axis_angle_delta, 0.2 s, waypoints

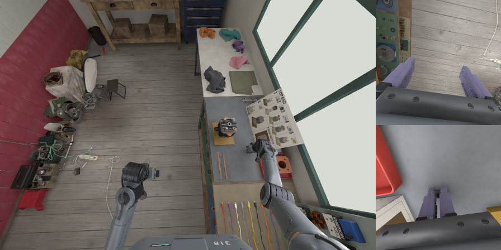R 410 -483 25, 0 0 -100, 0 100 0, 12. L 251 200 288, 0 0 -100, 0 100 0, 94. Base. Head -2 66. Camera 219 -2 1008, 40 -1 -92, -3 -100 0

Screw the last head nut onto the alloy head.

right position: 0.8 1.0 8.4; rotation: 0.00 0.00 1.00 42.4; gripper: 0.0
left position: 0.0 0.0 -0.1
base: 0.0 0.0 0.0
